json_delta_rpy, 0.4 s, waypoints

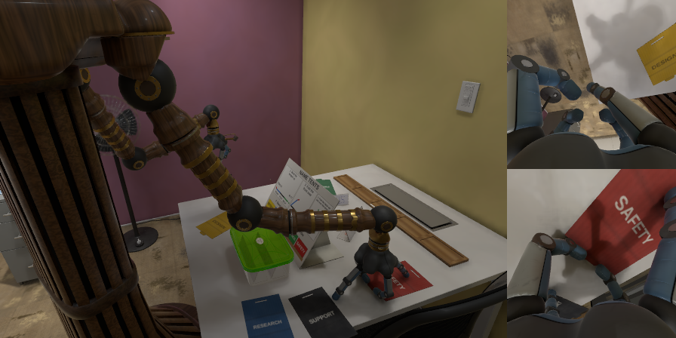R 507 -688 0, 0 0 -100, -54 -84 0, 30, tips 0 -25 161, 140 0 162, 0 24 160, -139 0 163. L 646 197 183, 0 0 -100, 0 -100 0, 15, tips 0 0 179, 35 0 132, 0 -34 132, -34 0 132. Base. Camera -295 -893 814, 68 60 -42, 64 -76 -5

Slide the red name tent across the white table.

{"right": {"position": {"x": -0.2, "y": 0.2, "z": 28.4}, "rotation": {"roll": 0.0, "pitch": 0.2, "yaw": 0.1}, "grip": 0.08, "thumb": {"thumb_x": 0.0, "thumb_y": 4.4, "thumb_z": -1.9}, "index": {"index_x": -13.5, "index_y": 0.0, "index_z": 9.0}, "middle": {"middle_x": -0.1, "middle_y": -6.6, "middle_z": -3.8}, "ring": {"ring_x": 13.5, "ring_y": 0.0, "ring_z": 9.0}}, "left": {"position": {"x": 0.1, "y": -0.5, "z": 0.3}, "rotation": {"roll": 0.1, "pitch": 0.0, "yaw": 0.0}, "grip": 0.08, "index": {"index_x": 0.1, "index_y": 0.0, "index_z": -0.1}, "middle": {"middle_x": 0.0, "middle_y": -0.1, "middle_z": -0.1}, "ring": {"ring_x": -0.1, "ring_y": 0.0, "ring_z": -0.1}}, "base": {"forward": -0.1, "left": 0.1, "turn_left": 0.0}}
